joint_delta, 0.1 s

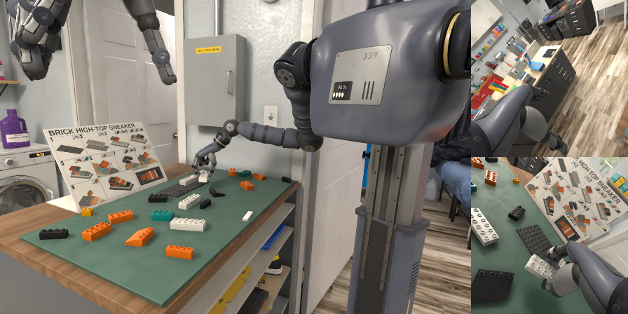R joints -42 16 64 111 52 -61 -13, 169 -613 68, 1 -2 -100, 83 -56 3, 26, tips 15 28 124, 23 69 125, 6 68 125, -10 40 61, -21 39 55. L joints 88 21 -65 91 54 -98 60, 605 54 398, 0 0 -100, -100 0 0, 96, tips 15 12 123, 21 -106 124, 4 -106 125, -13 -107 122, -28 -104 102. Torso joints 827. Base. Camera 651 352 371, -54 -82 -21, -84 54 2

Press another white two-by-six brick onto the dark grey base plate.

R616487441537270449689485t501517495i500490498m500491497r500501498l500500498 L499501500501500501501500 T501 B500500500
